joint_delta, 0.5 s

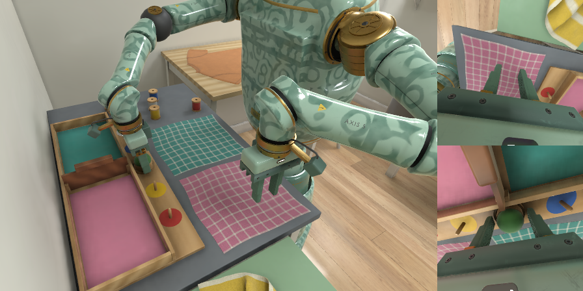R joints 94 0 -109 58 -105 89 -151, 536 -1 33, -12 -2 -99, 2 -100 1, 64. L joints 66 76 -62 135 118 -112 4, 354 312 122, -2 0 -100, 100 1 -2, 33. Torso joints 275. Base. Camera 639 601 545, -40 -68 -61, -88 48 4

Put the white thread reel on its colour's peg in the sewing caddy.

R501501500506499500505500 B500500500
